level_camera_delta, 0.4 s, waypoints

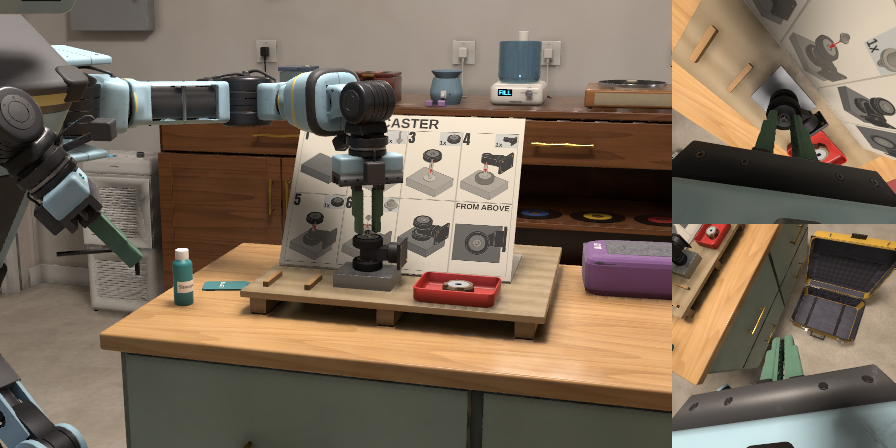R -250 282 1065, 61 77 18, 28 0 -96, 4. L 51 351 1506, 0 100 -1, 96 0 29, 20. Base. Camera 1154, 0 23 97, 100 1 0

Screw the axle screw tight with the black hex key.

R500500500500500500496 L500500500500484500500 B500500500
